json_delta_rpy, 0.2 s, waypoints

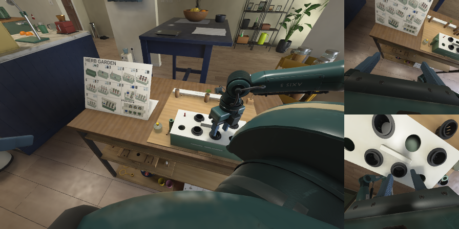R 258 -390 135, 1 0 -100, -18 -98 0, 48. L 429 149 319, 50 -51 -70, -71 -71 1, 110. Base. Head -35 44. Camera 97 -48 533, 59 -42 -69, -58 -82 0

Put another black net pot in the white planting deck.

{"right": {"position": {"x": -38.0, "y": -36.8, "z": 12.0}, "rotation": {"roll": -0.1, "pitch": 0.7, "yaw": 0.0}, "grip": 0.49}, "left": {"position": {"x": -0.5, "y": 0.1, "z": 0.3}}}
